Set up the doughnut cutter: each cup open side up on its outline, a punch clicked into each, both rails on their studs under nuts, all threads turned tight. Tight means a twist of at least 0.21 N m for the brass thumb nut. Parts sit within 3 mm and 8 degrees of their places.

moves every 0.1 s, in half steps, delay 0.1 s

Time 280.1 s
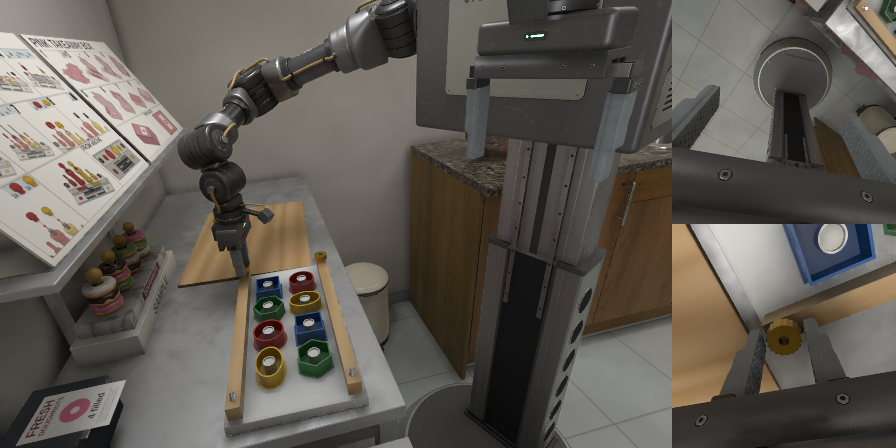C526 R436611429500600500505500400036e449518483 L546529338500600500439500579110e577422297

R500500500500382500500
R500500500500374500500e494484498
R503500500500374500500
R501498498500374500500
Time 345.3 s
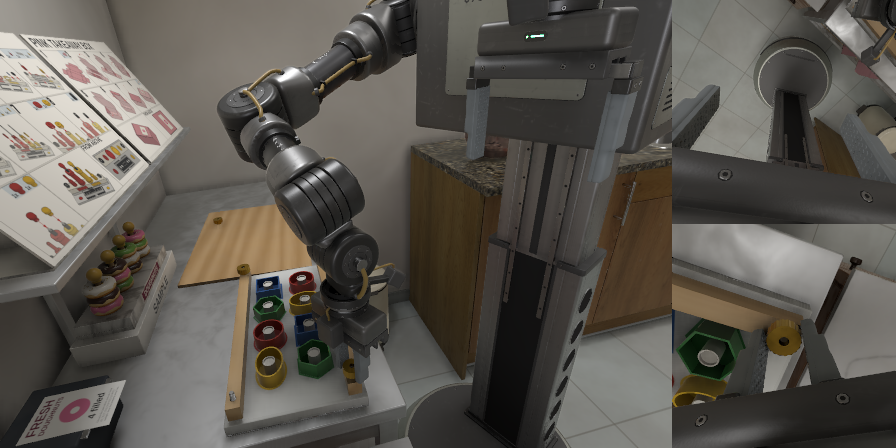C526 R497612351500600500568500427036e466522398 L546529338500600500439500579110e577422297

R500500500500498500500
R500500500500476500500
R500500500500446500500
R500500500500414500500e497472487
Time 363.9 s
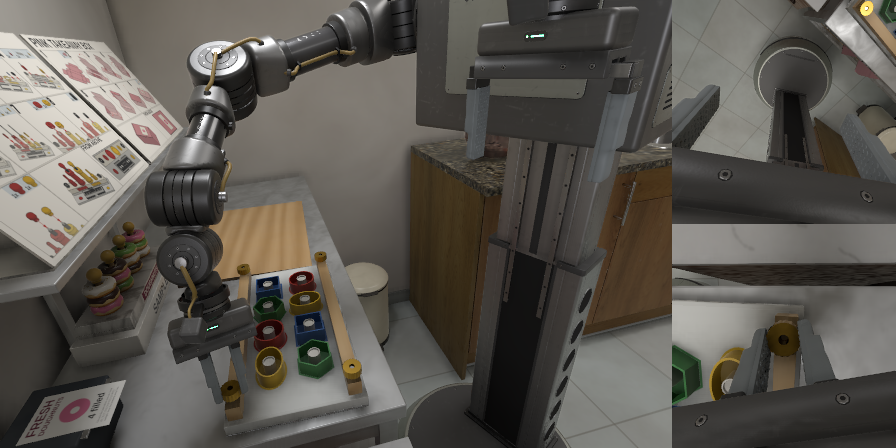C526 R452611343512596473409500458026e452507412 L546529338500600500439500579110e576422297

hold
R502502501500500500510
hold
hold
hold
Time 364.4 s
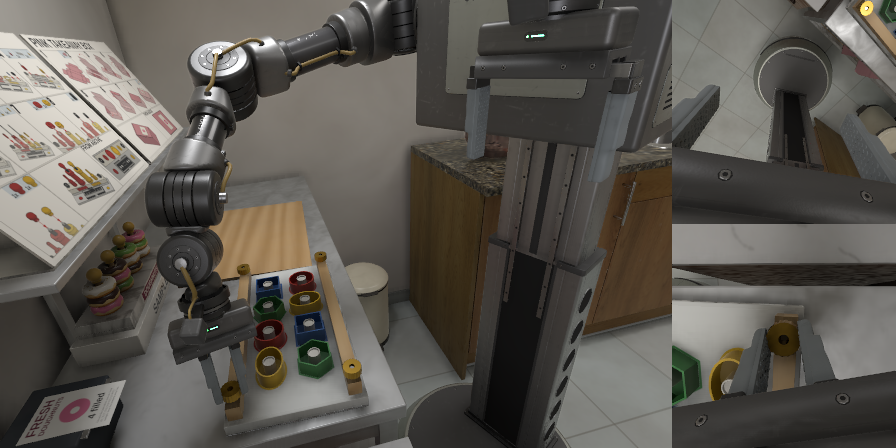C526 R452611343512596473409500458027e453507412 L546529338500600500439500579110e576422297

hold
hold
R500500500503500500500
R500500500506500502500
R500500500512500505500
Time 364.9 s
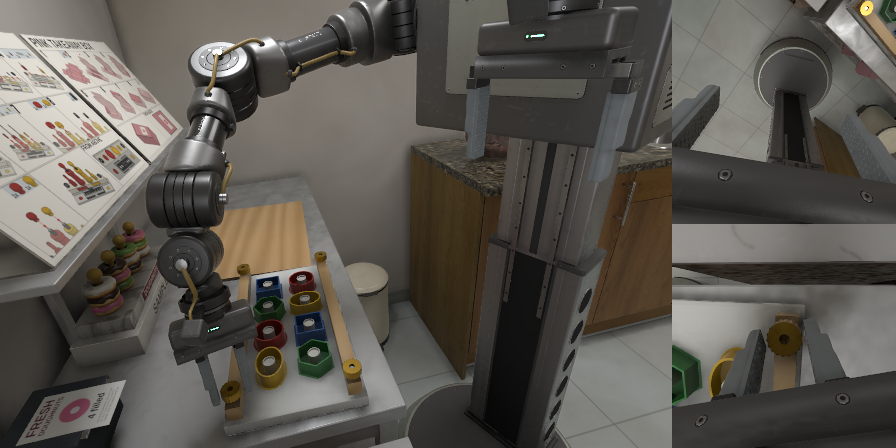C526 R452611343512596474409500458036e453507411 L546529338500600500439500579110e576422297

R500500500513500506500
R500500500515500507500
R499498502515500507500
R499498502515500507500
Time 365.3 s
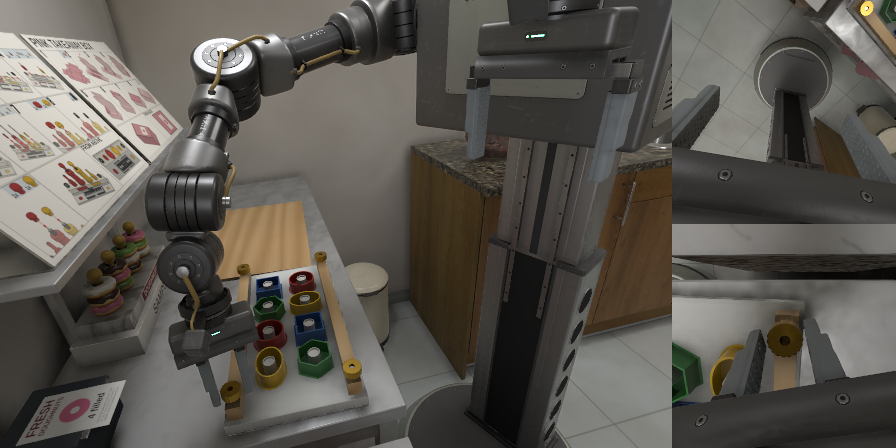C526 R452611343508598483409500458036e456506406 L546529338500600500439500579110e576422297

R499500502515500507500
R500500503516500509500
R500500500515500507500
R500498500515500507500
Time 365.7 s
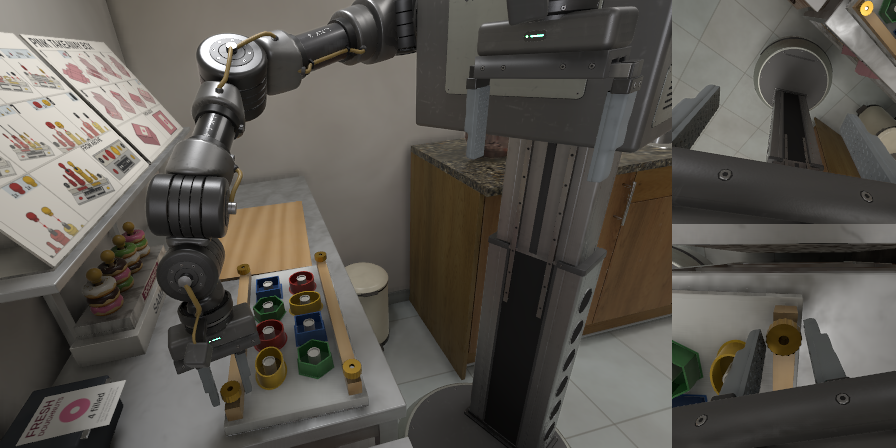C526 R452611343504600492409500458036e460506399 L546529338500600500439500579110e576422297

R499500502513500506500e525510474
R502498501509488505500
R502500501503468503500e505508494
R500498500502438501500
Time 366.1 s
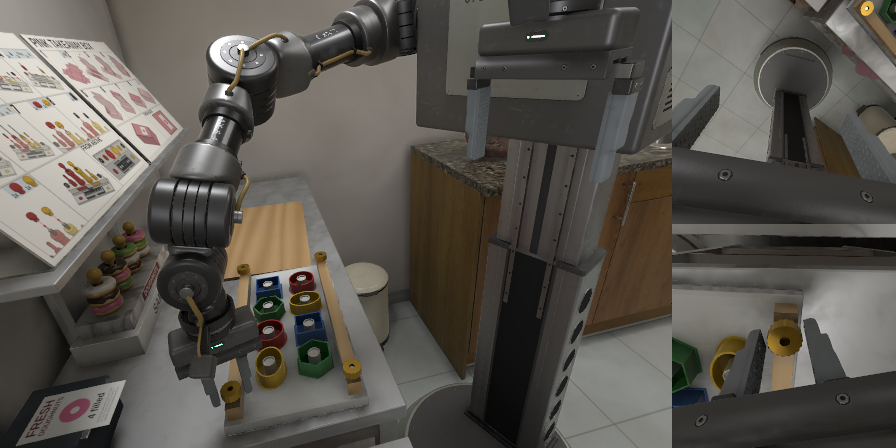C526 R452611343500600500412500453036e464507394 L546529338500600500439500579110e577422297

R500502503500408500500e500498497
R500500500500400500500
R500500500500416500500
R500498500500444500500
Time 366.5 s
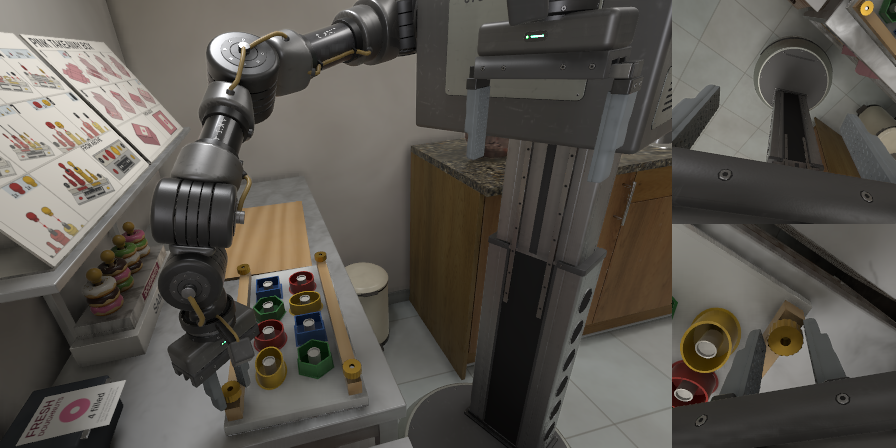C526 R452611343500600500450500413036e465506393 L546529338500600500439500579110e577422297

R500500500500474500500
hold
R500500500
R502500501500500500487
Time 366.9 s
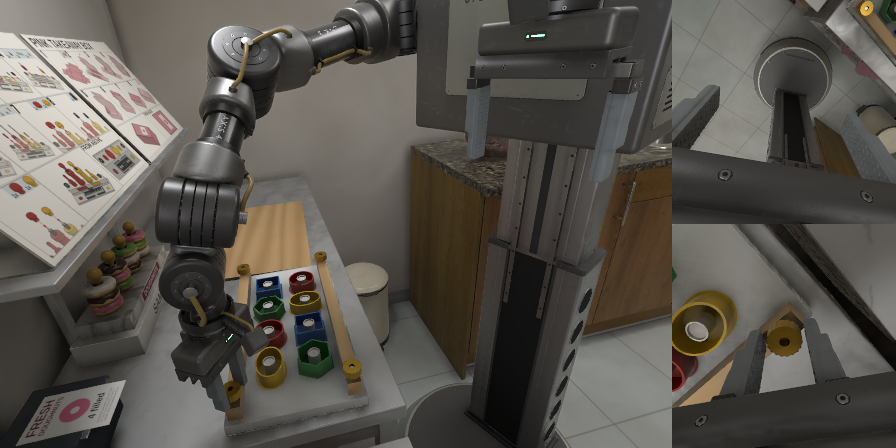C526 R451611343500600500466500406036e465504392 L546529338500600500439500579110e577422297

hold
hold
hold
R500500503500514500500
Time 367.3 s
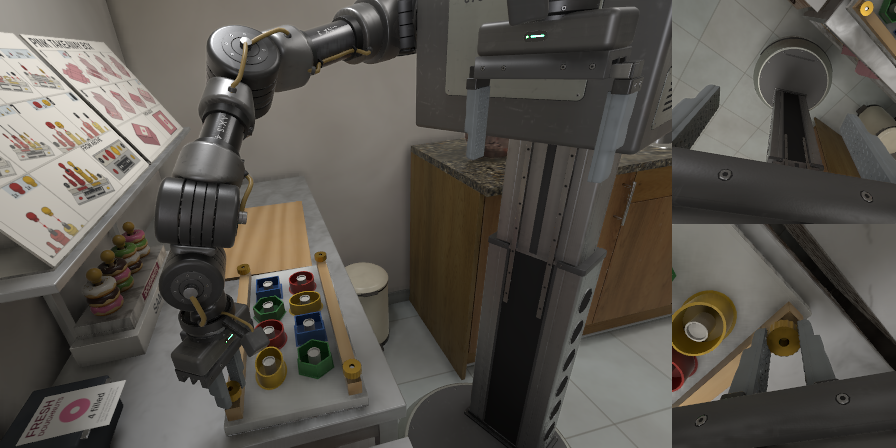C526 R451611343500600500466500406026e465504392 L546529338500600500439500579110e577422297

R500500503500538500496
R502500501500568500500
R502500501500596500500
R502500501500612500500
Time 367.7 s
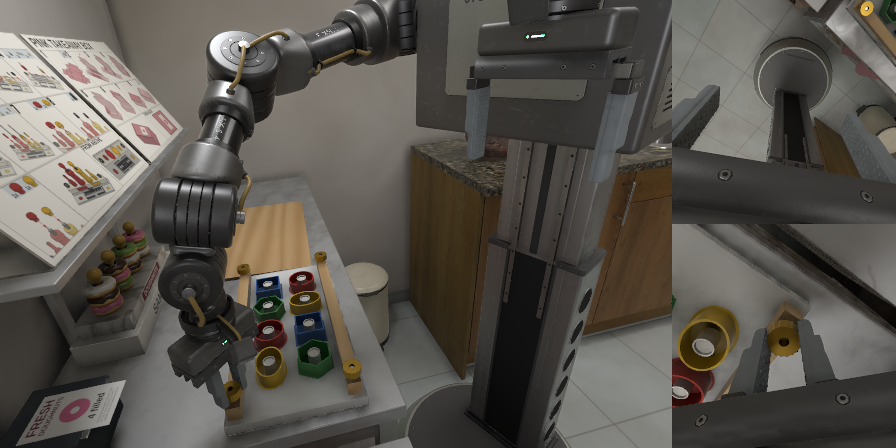C526 R451611343500600500441500420026e465505393 L546529338500600500439500579110e577422297

R500500503500620500500
R500500503500622500500
R500500503498622499500
R500500503498622499500
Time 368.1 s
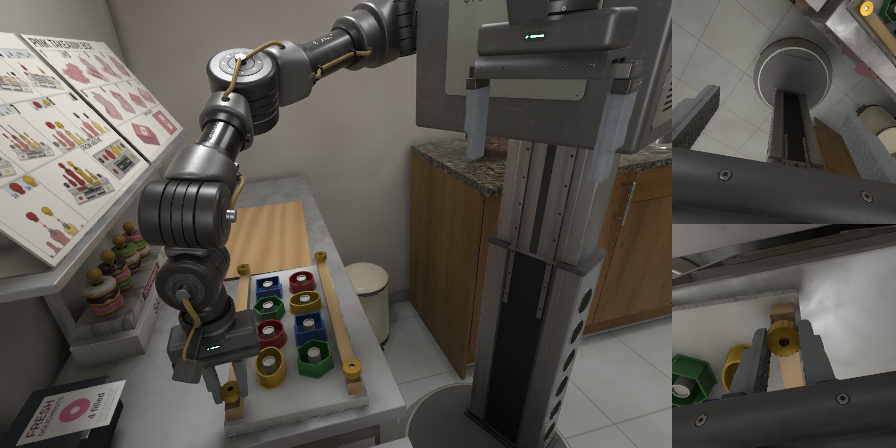C526 R451611343500600500401500484026e465510395 L546529338500600500439500579110e577422297

R500500503500622500500
R500500503501620498500
R502500501500620500500
R502500501500620500500
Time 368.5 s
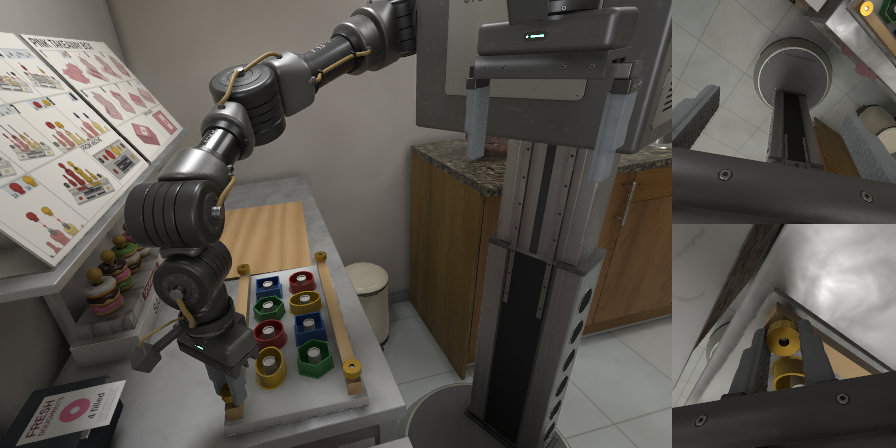C526 R451611343500600500420500560026e465515396 L546529338500600500439500579110e577422297

R502500501500622500500
R500500503500622500500
R500500503500622500500
R500500503500620500500
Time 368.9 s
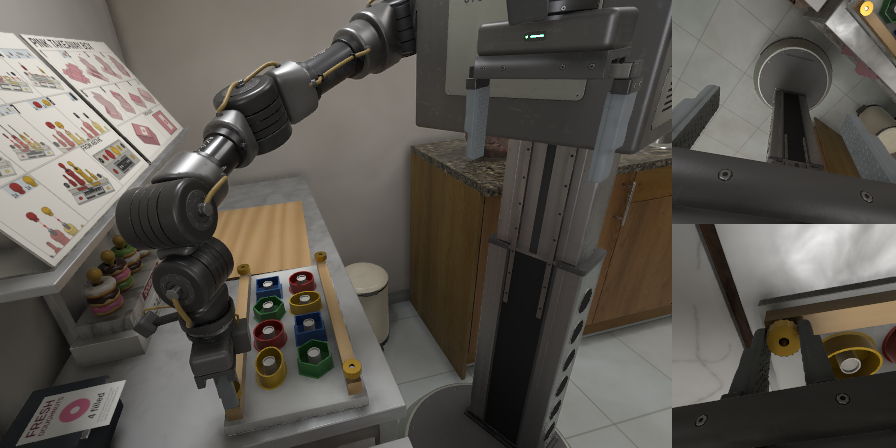C526 R451611343500600500487500599026e466519397 L546529338500600500439500579110e577422297

R502500501500620500500
R502500501498620499500
R502500501498620499500
R502500501500618500500
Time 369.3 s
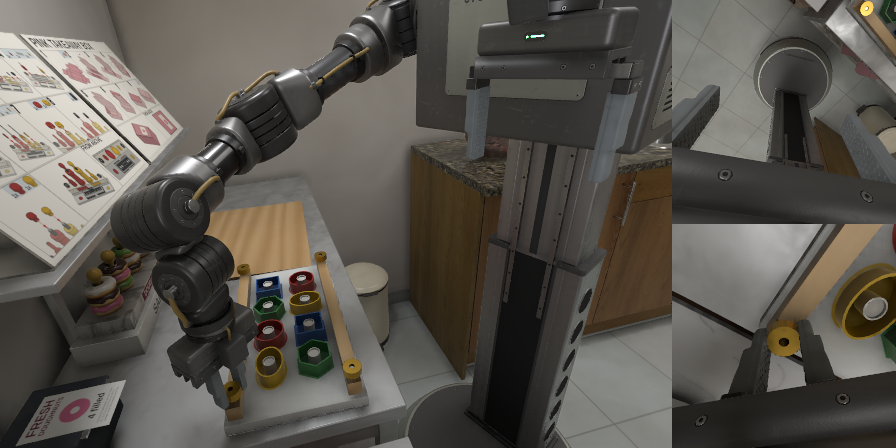C526 R451611343500600500562500579026e467523398 L546529338500600500439500579110e577422297

R502500501500620500500
R502500501500620500500
R502500501500620500500
R502500501500620500500
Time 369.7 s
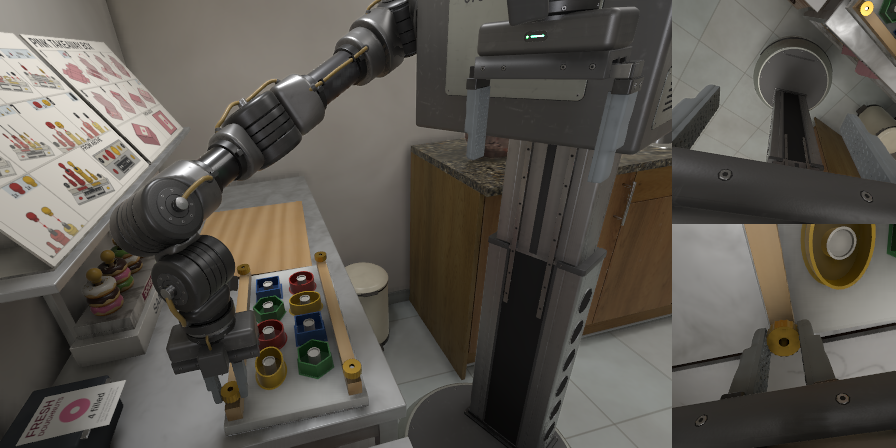C526 R451611343500600500599500511026e468526399 L546529338500600500439500579110e577422297

R500500503500620500500
R500500503500620500500
R500500503500620500500
R502500501500608500500
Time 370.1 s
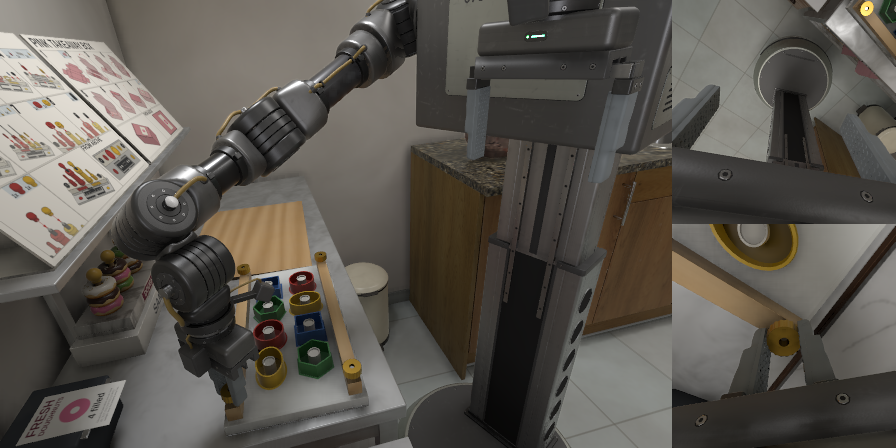C526 R451611343500600500577500437026e469529399 L546529338500600500439500579110e577422297

R500500503500590500500
R500500503500564500500
R500500503500532500500
hold
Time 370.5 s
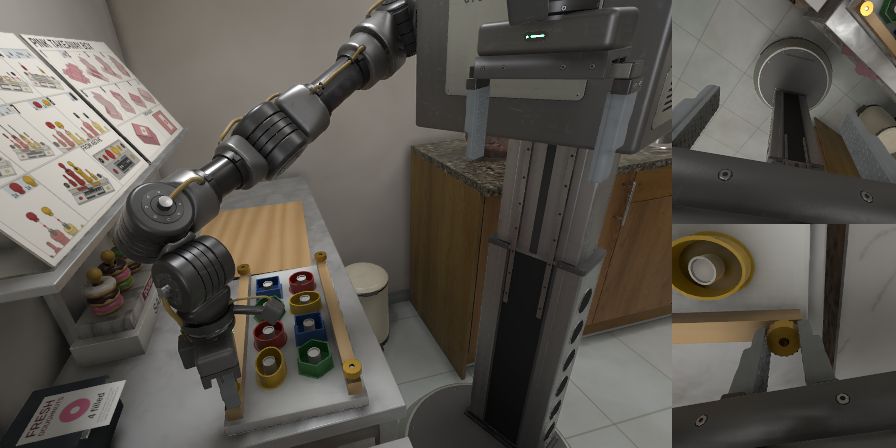C526 R451611343500600500533500406026e470531399 L546529338500600500439500579110e577422297

hold
R502500501500500500500
hold
hold
hold
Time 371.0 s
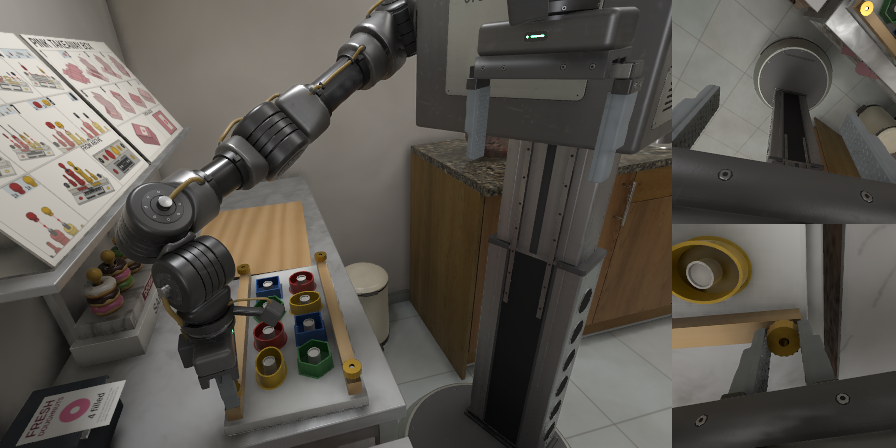C526 R451611343500600500531500405026e470531399 L546529338500600500439500579110e577422297

R502500501500498500510
hold
hold
hold
R498498499500498500500
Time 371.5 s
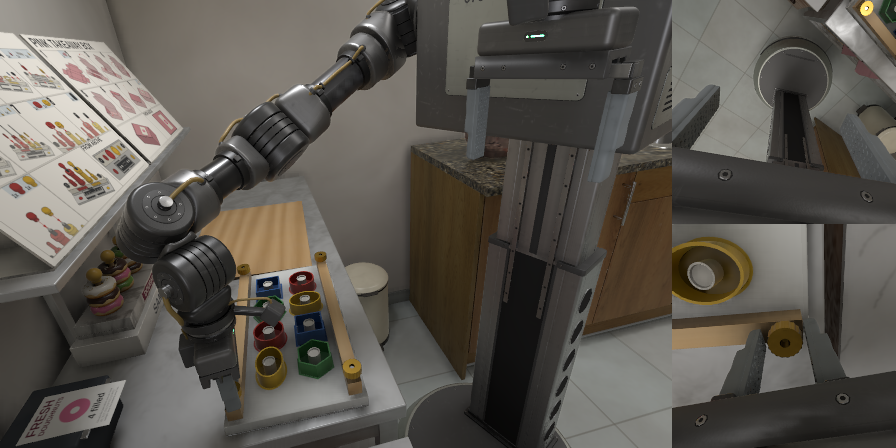C526 R452611343500600500532500405036e470531399 L546529338500600500439500579110e577422297

R498498499500474500500
R500500500500442500500
R500500500500410500500
R500500500500390500500
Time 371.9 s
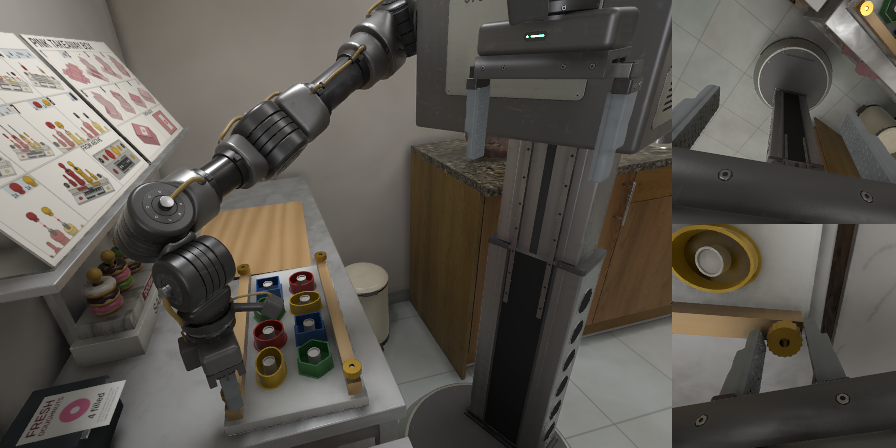C526 R452611343500600500553500415036e470530399 L546529338500600500439500579110e577422297

R500498500500378500500
R502500501500374500500
R500498500500374500500
R500498500500374500500
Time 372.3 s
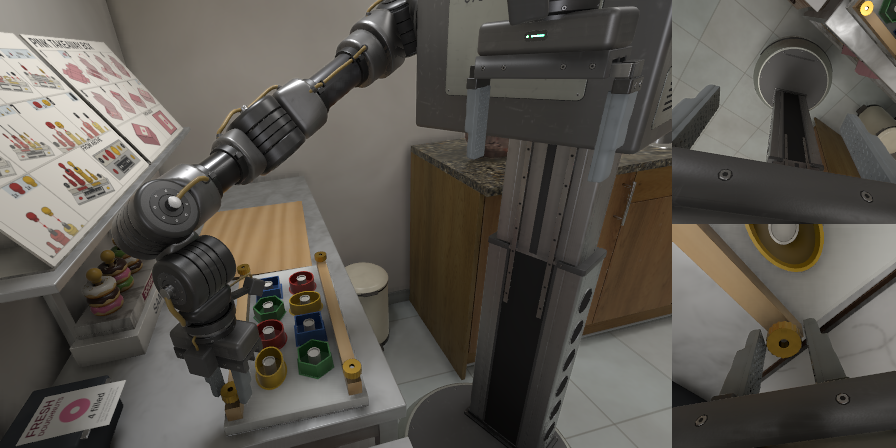C526 R452611343500600500598500478036e469528399 L546529338500600500439500579110e577422297

R500500500500374500500
R500500500500376500500
R500500500500374500500
R500498500500374500500
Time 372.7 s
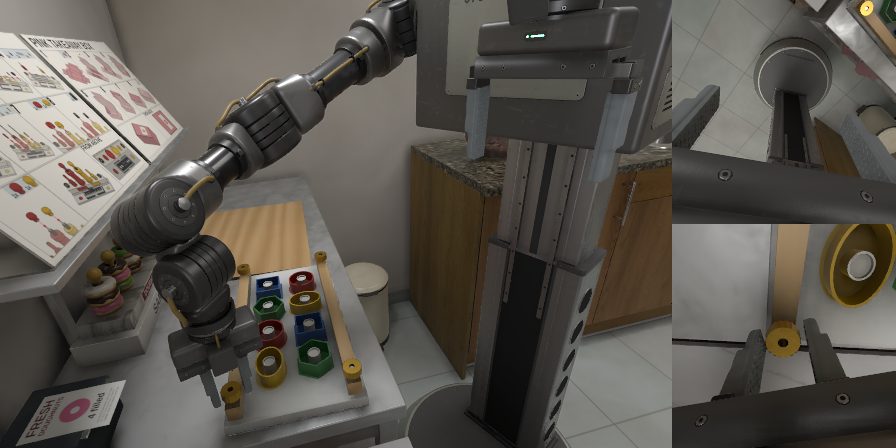C526 R452611343500600500582500558036e468526398 L546529338500600500439500579110e577422297

R500500500500376500500
R500498500500376500500
R500500500500374500500
R500500500500376500500
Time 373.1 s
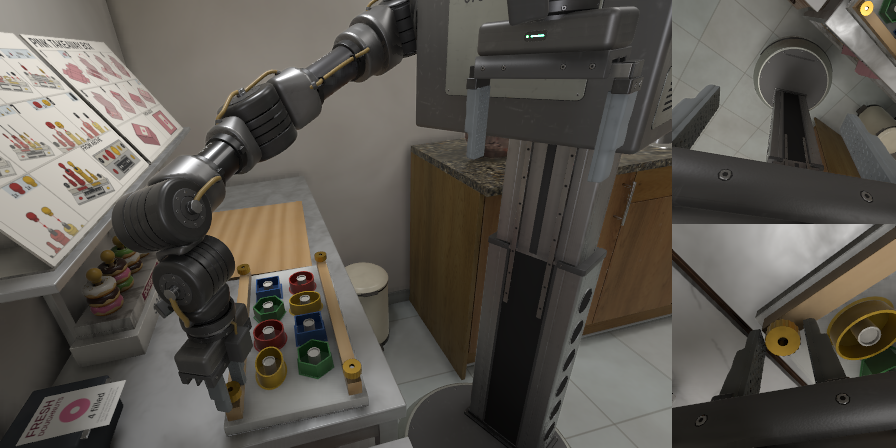C526 R452611343500600500513500599036e467523398 L546529338500600500439500579110e577422297

R500500500500374500500
R501500498500376500500
R500498500500374500500
R500500500500374500500
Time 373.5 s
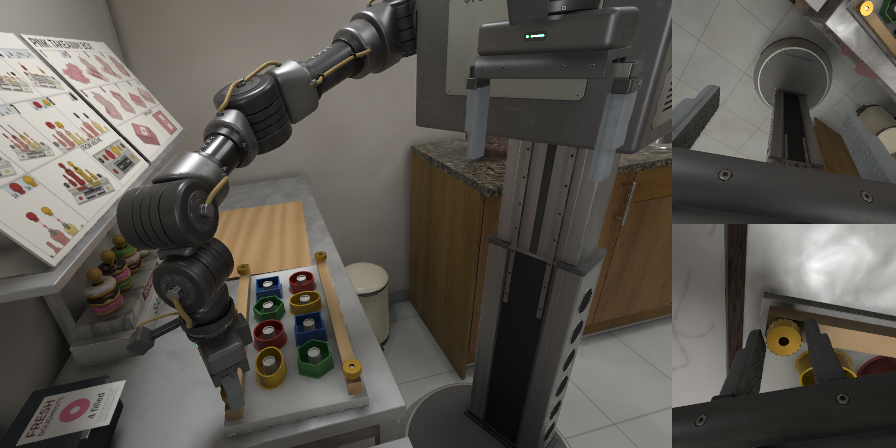C526 R452611343500600500435500576036e466519397 L546529338500600500439500579110e577422297

R500498500500376500500
R500500500500376500500
R500498500500386500500
R500500500500402500500
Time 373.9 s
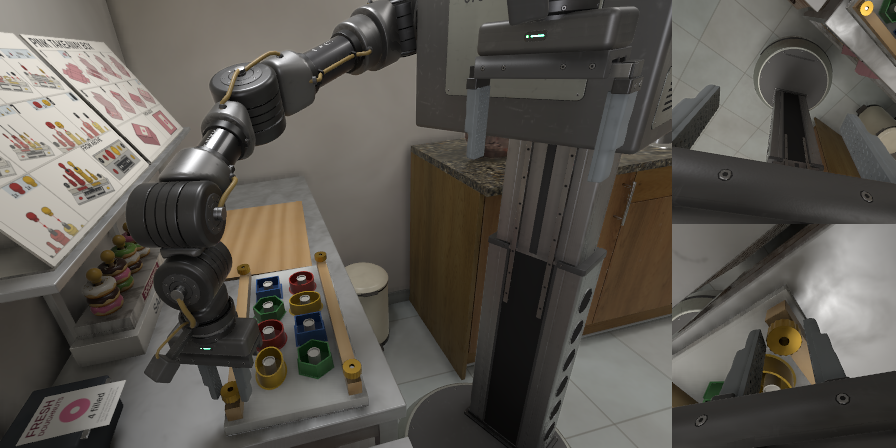C526 R451611343500600500400500504036e465515396 L546529338500600500439500579110e577422297

R501498498500438500500
R500500500500470500500
R500500500
R499500502500500500487
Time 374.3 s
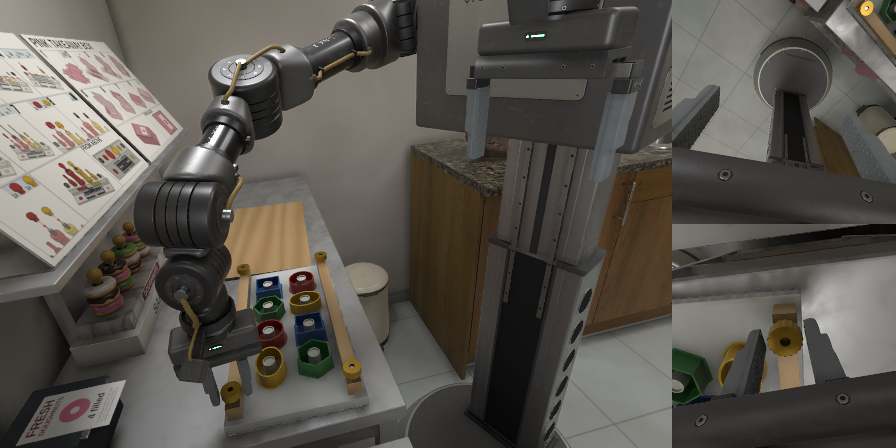C526 R452611343500600500405500467036e465512395 L546529338500600500439500579110e577422297

hold
hold
hold
R502500501500502500500
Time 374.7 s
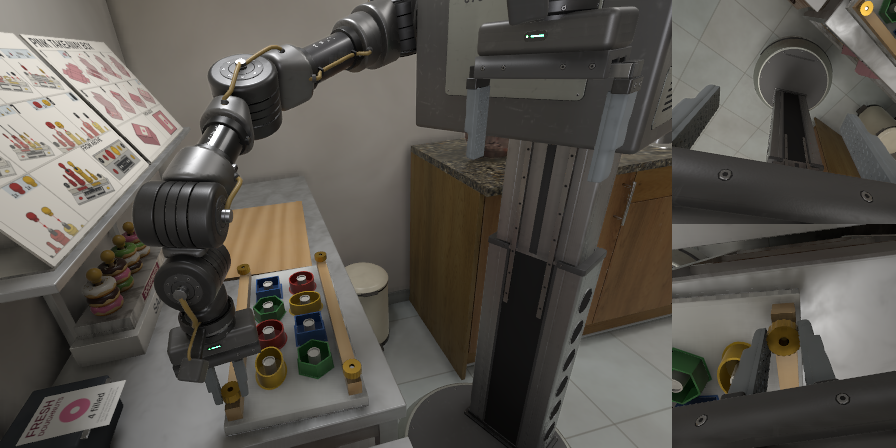C526 R451611343500600500405500468026e465512395 L546529338500600500439500579110e577422297

R502500501500520500500
R502500501500546500496
R502500501500580500500
R500500500500606500500
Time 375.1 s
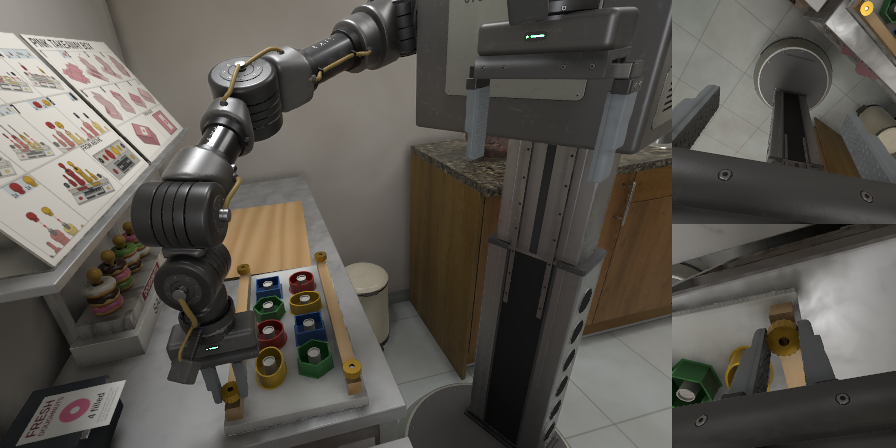C526 R451611343500600500401500486026e465513396 L546529338500600500439500579110e577422297

R500500500500618500500
R500500500500624500500
R500500500500624500500
R500500500500624500500
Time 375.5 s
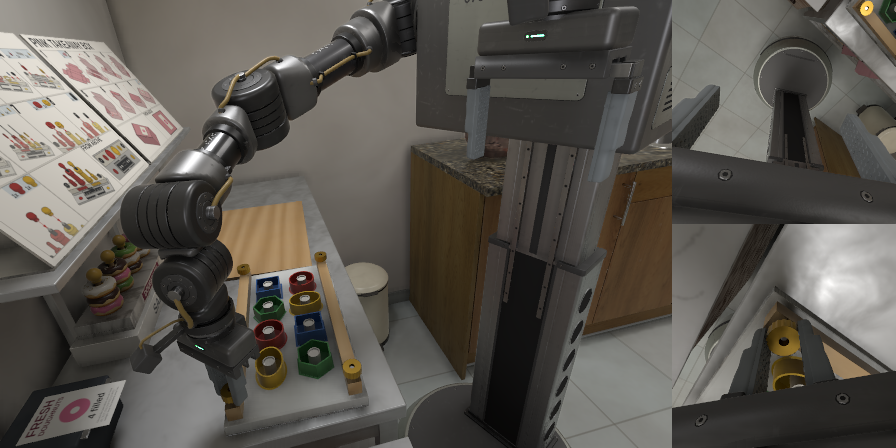C526 R451611343500600500420500560026e466517396 L546529338500600500439500579110e577422297

R500500500500622500500
R500500500500624500500
R502500501500624500500
R502500501500626500500
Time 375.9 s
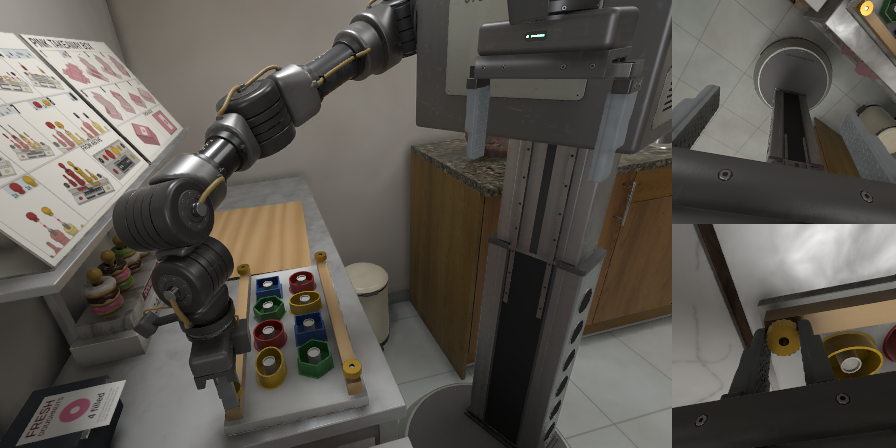C526 R451611343500600500488500599026e467521397 L546529338500600500439500579110e577422297

R502500501500624500500
R502500501500622500500
R502500501500624500500
R502500501500624500500
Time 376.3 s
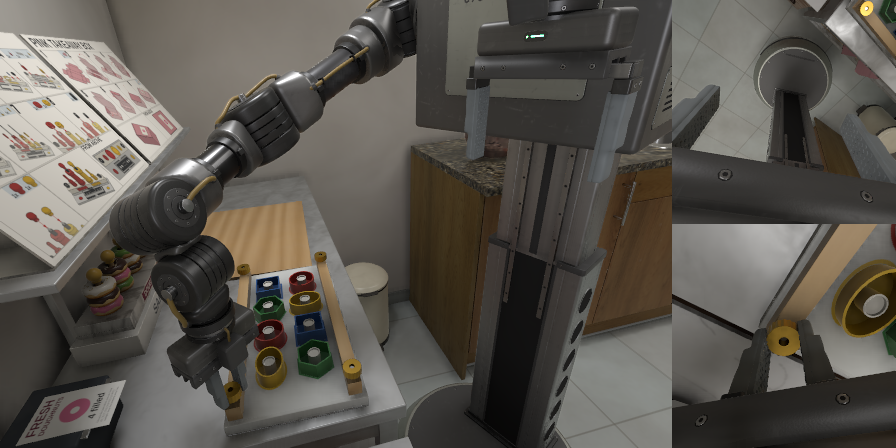C526 R451611343500600500565500576026e467524398 L546529338500600500439500579110e577422297

R502500501500624500500
R502500501500624500500
R502500501500624500500
R502500501500624500500
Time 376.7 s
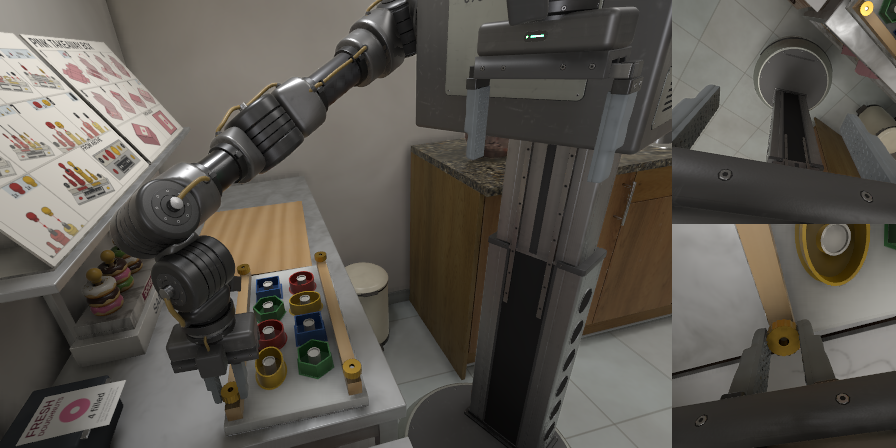C526 R451611343500600500600500505026e468527399 L546529338500600500439500579110e577422297

R502500501500624500500
R502500501500624500500
R502500501500624500500
R502500501500624500500
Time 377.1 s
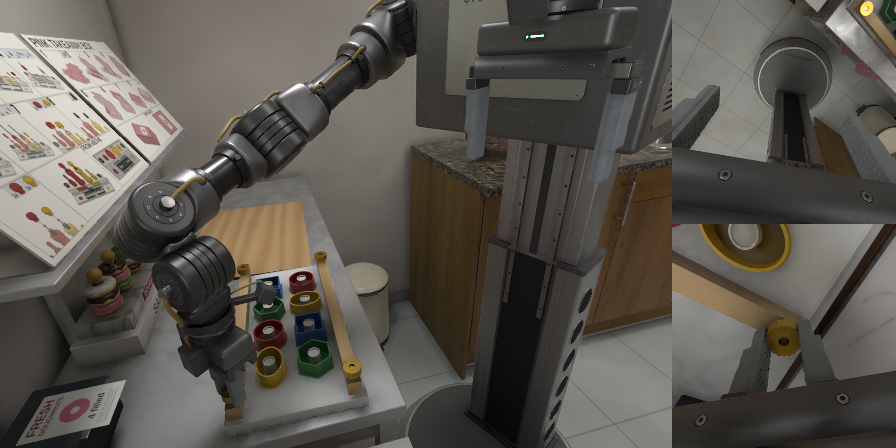C526 R451611343500600500572500431026e470530399 L546529338500600500439500579110e577422297

R502500501500624500500
R502500501500622500500e503508503
R502500501500608500500
R502500501500588500500
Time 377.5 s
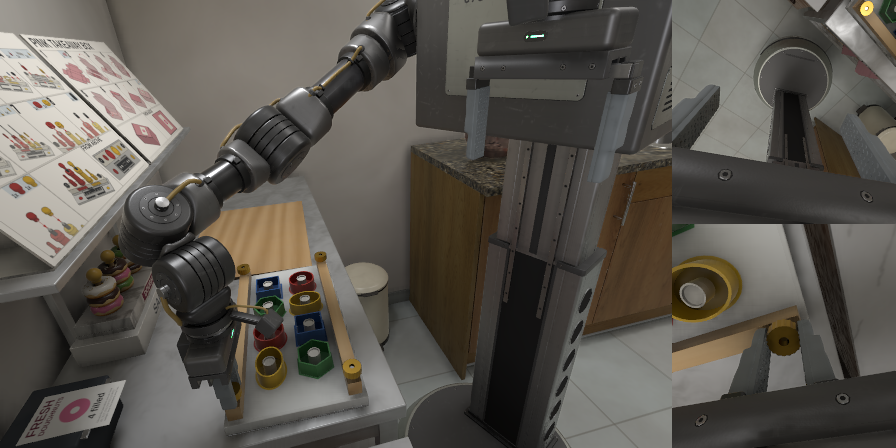C526 R451611343500600500499500400026e471532400 L546529338500600500439500579110e577422297

R502500501500554500500
hold
hold
hold
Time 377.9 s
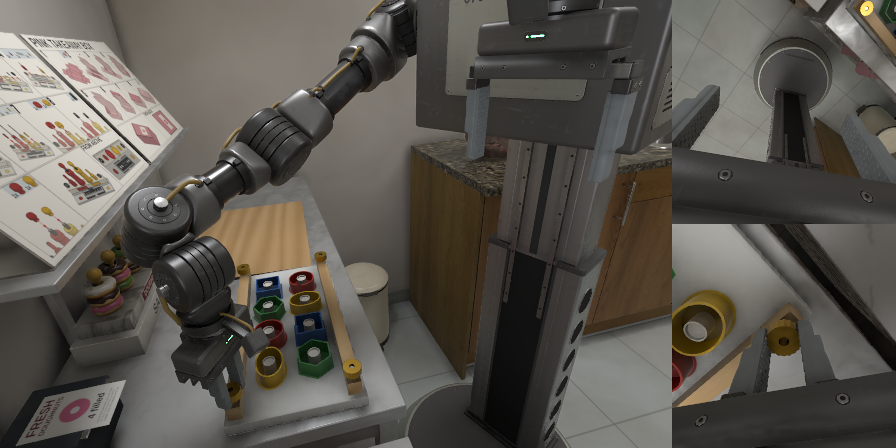C526 R451611343500600500467500406026e471533400 L546529338500600500439500579110e577422297

R502500501500500500510
hold
hold
hold
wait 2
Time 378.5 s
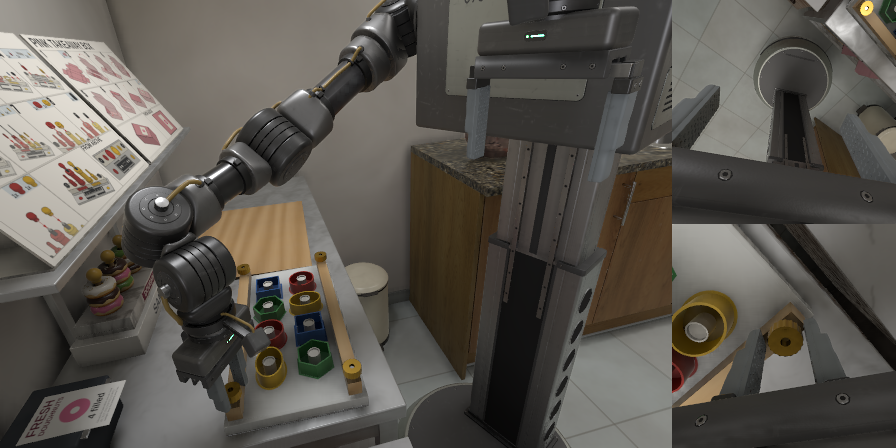C526 R452611343500600500467500406036e471533400 L546529338500600500439500579110e577422297

R498500499500488500500
R500500500500462500500
R500500500500430500500
R500498500500402500500
R500498500500386500500
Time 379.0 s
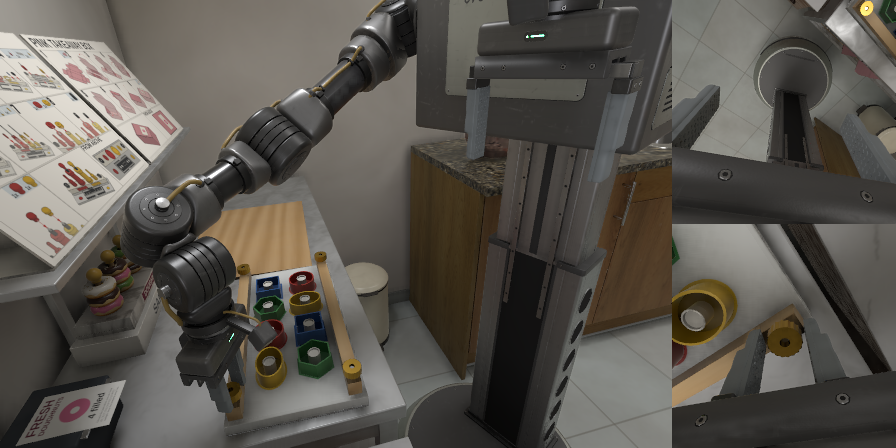C526 R452612343500600500489500401036e471533400 L546529338500600500439500579110e577422297

R500498500500376500500
R500500500500376500500
R500500500500372500500
R500500500500374500500
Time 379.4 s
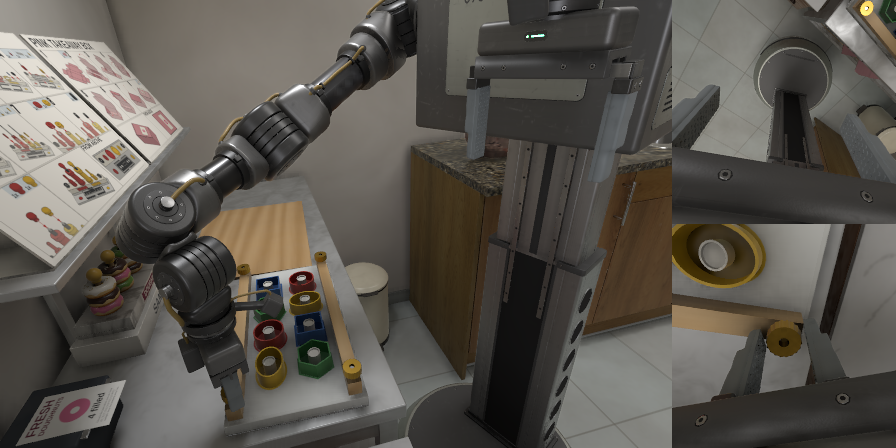C526 R452611343500600500562500421036e470530399 L546529338500600500439500579110e577422297

R500500500500374500500
R500500500500376500500
R500498500500374500500
R500498500500374500500
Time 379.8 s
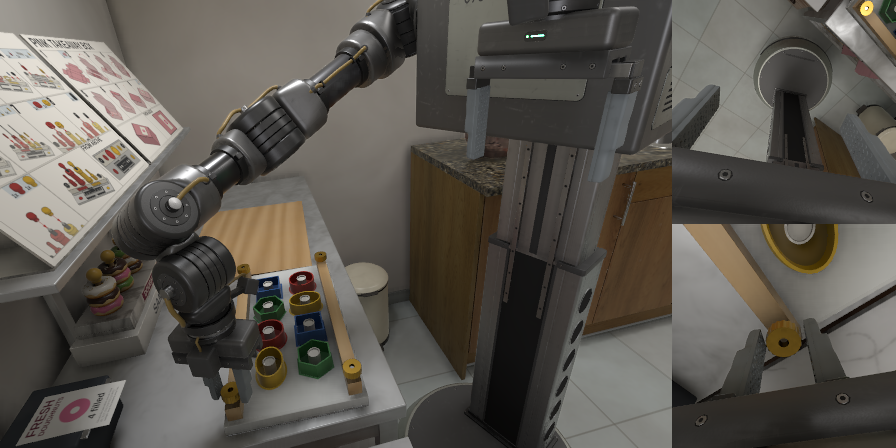C526 R451611343500600500600500492036e469528399 L546529338500600500439500579110e577422297

R502500501500374500500
R500500500500372500500
R500500500500374500500
R500498500500374500500
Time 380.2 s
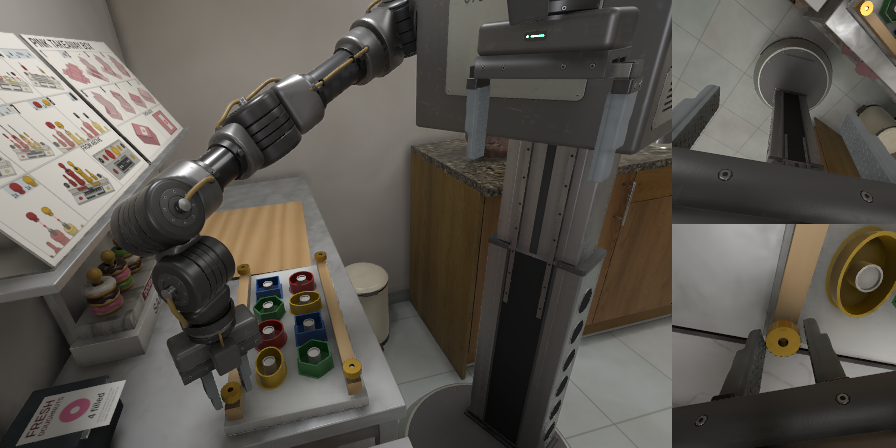C526 R452611343500600500573500569036e468525398 L546529338500600500439500579110e577422297

R500498500500374500500
R500500500500374500500
R500500500500374500500
R500500500500374500500e494474498
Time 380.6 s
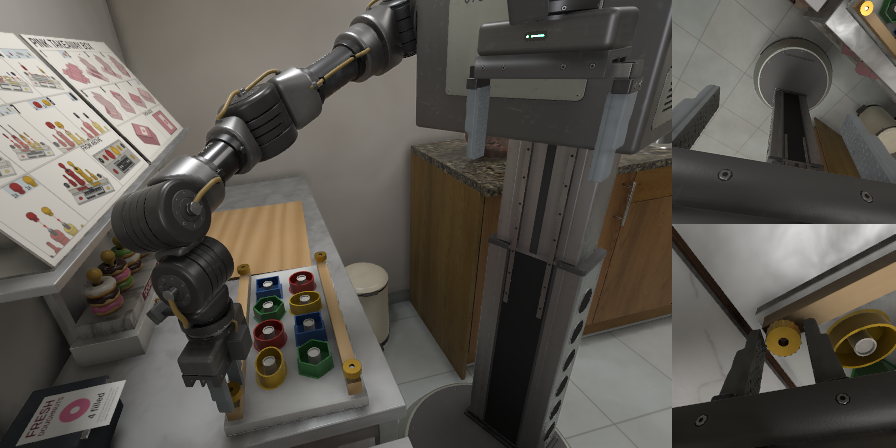C526 R451611343500600500498500600036e467522397 L546529338500600500439500579110e577422297

R500500500500374500500
R500498500500374500500
R501498498500374500500
R501498498498374499500
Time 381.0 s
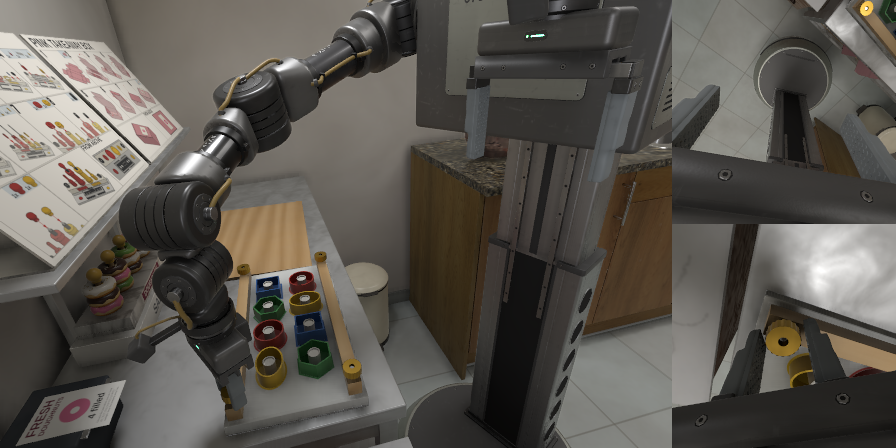C526 R451611343500600500425500566036e466518396 L546529338500600500439500579110e577422297

R500500500498374499500
R500500500500380500500
R502500501500396500500
R502500501500424500500
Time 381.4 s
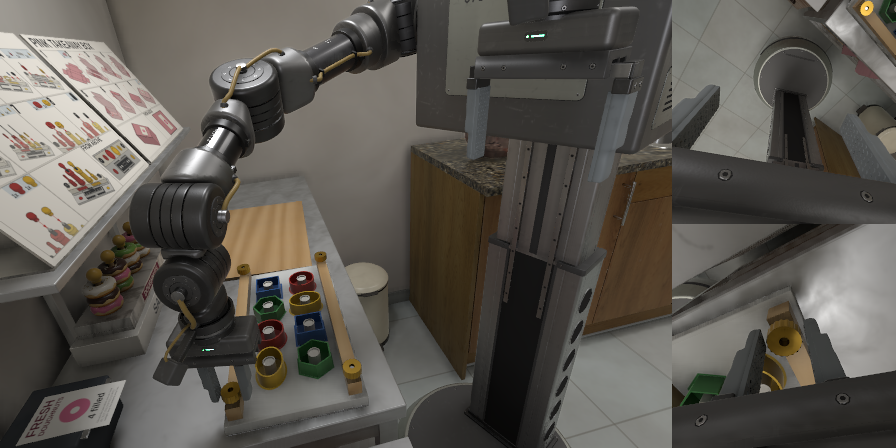C526 R451611343500600500401500490036e465513395 L546529338500600500439500579110e577422297

R499500502500458500500
hold
R500500500
R500500500500502500487
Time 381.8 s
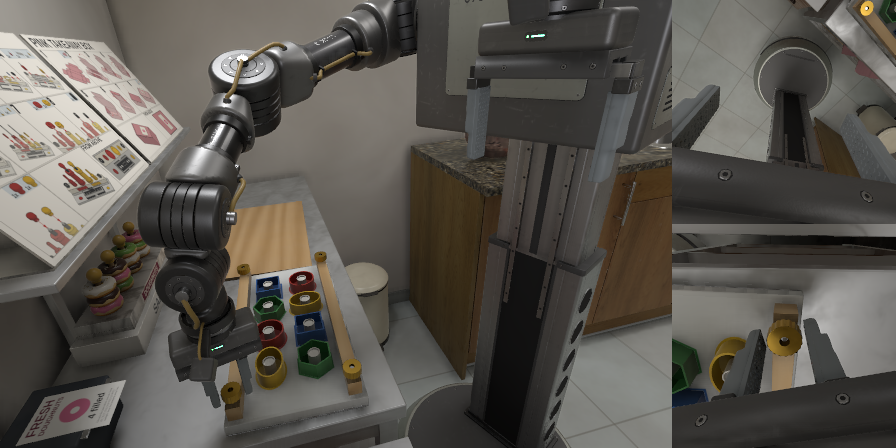C526 R452611343500600500410500456036e465511394 L546529338500600500439500579110e577422297

hold
hold
hold
R502500501500510500500
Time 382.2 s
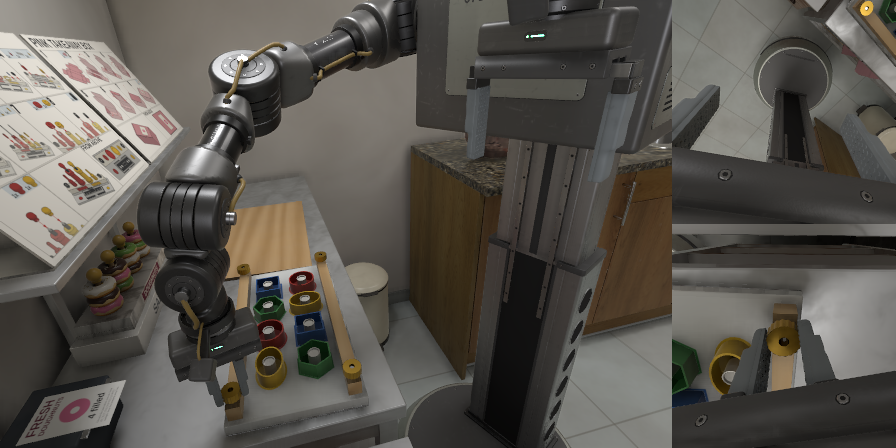C526 R451611343500600500410500456026e465511394 L546529338500600500439500579110e577422297

R502500501500532500496
R502500501500560500500
R502500501500590500500
R500500500500608500500
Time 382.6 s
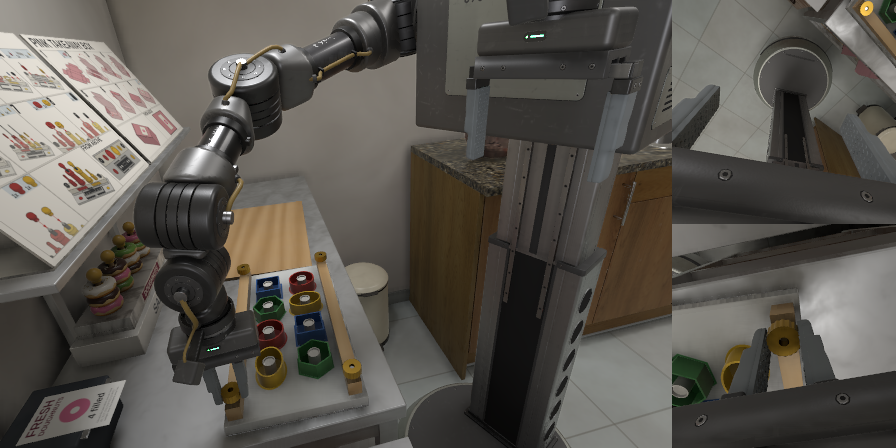C526 R451611343500600500402500481026e465512395 L546529338500600500439500579110e577422297

R500500500500618500500
R500500500500620500500
R500500500500620500500
R500500500500620500500
